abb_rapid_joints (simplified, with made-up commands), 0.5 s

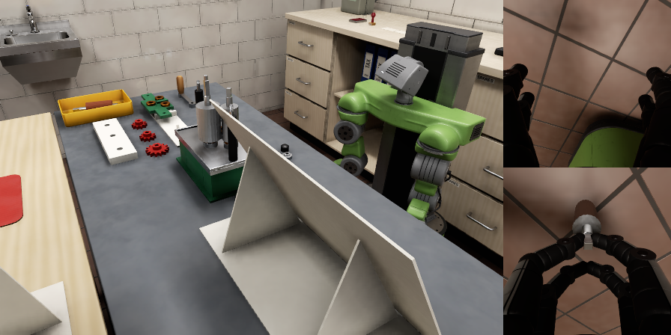R joints 65 -14 53 63 136 125 116, 250 -559 133, 0 -1 -100, 71 -70 0, 2, tips 19 -8 146, 18 10 147, -18 4 145, -18 -5 145. L joints 20 -18 77 58 110 159 -161, 454 336 271, 0 0 -100, 32 -95 0, 126, tips 18 74 147, 18 -74 147, -18 -74 147, -18 74 147. Torso joints 48. Base. Camera 1255 808 1345, -47 -71 -52, -83 55 -1
T_ROB_R: MoveAbsJ [64.7,-14.3,52.8,62.5,135.7,125.4,115.7], v10, fine, tool0;
T_ROB_R: g_MoveTo 2.2;
T_ROB_R: Set_thumb [19.0,-7.7,145.8];
T_ROB_R: Set_index [18.4,10.5,146.7];
T_ROB_R: Set_middle [-18.4,4.1,144.8];
T_ROB_R: Set_ring [-18.4,-5.0,145.0];
T_ROB_L: MoveAbsJ [20.3,-18.0,76.7,58.0,110.3,159.1,-161.5], v10, fine, tool0;
T_ROB_L: g_MoveTo 126.1;
T_ROB_L: Set_thumb [18.4,74.0,146.6];
T_ROB_L: Set_index [18.4,-74.1,146.5];
T_ROB_L: Set_middle [-18.4,-74.1,146.5];
T_ROB_L: Set_ring [-18.4,74.1,146.5];
Set_torso [48.1];
Set_base [0.0,0.0,0.0];

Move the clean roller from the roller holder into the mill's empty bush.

T_ROB_R: MoveAbsJ [63.6,-15.6,55.3,62.6,134.5,127.8,115.3], v30, fine, tool0;
T_ROB_R: g_MoveTo 0.0;
T_ROB_R: Set_thumb [19.0,22.0,126.0];
T_ROB_R: Set_index [17.4,-34.5,111.7];
T_ROB_R: Set_middle [-18.4,-33.8,113.9];
T_ROB_R: Set_ring [-18.4,34.2,113.8];
T_ROB_L: MoveAbsJ [20.4,-17.6,75.0,59.2,110.3,159.0,-161.4], v20, fine, tool0;
Set_torso [52.1];
Set_base [0.1,0.0,0.0];
